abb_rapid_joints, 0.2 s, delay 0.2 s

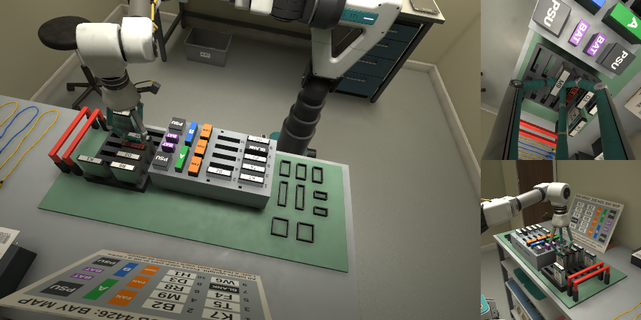R joints 106 87 -99 108 91 -94 21, 458 -563 934, 0 0 -100, 100 -2 0, 9, tips 0 -15 199, 5 7 197, -4 7 197. Torso joints 312. Base. Camera 870 -250 1538, -56 -1 -83, -16 98 10
MoveAbsJ [106.4,87.4,-98.7,107.5,91.3,-93.6,21.0], vmax, fine, tool0;
g_MoveTo 8.6;
Set_thumb [0.0,-14.7,198.7];
Set_index [4.7,7.4,196.5];
Set_middle [-4.2,7.4,196.9];
Set_torso [312.1];
Set_base [0.0,0.0,0.0];

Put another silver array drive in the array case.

MoveAbsJ [109.2,86.7,-95.0,106.7,93.3,-99.6,21.1], vmax, fine, tool0;
g_MoveTo 33.7;
Set_thumb [0.0,17.8,184.5];
Set_index [-20.2,-17.7,179.8];
Set_middle [20.3,-17.7,180.0];
Set_base [0.0,-0.1,0.0];
